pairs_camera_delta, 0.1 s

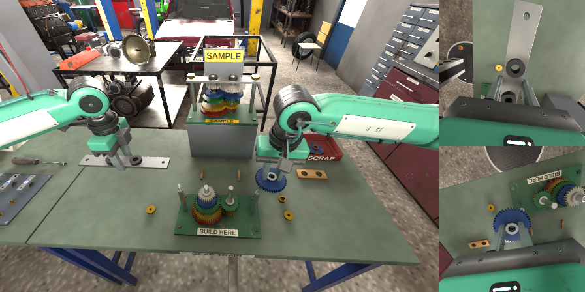R 144 79 484, 0 72 69, -100 -6 7, 28. L -284 44 530, 0 73 68, 4 -68 73, 39. Base. Camera 602, 0 -73 -68

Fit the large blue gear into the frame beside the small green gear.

R: position x=-52 y=+0 z=-5 rotation rx=-0.1 ry=-1.7 rz=-0.9 grip=-28 | L: position x=+0 y=+0 z=-1 grip=-10 | base forward=+0 left=+0 turn_left=+0.0
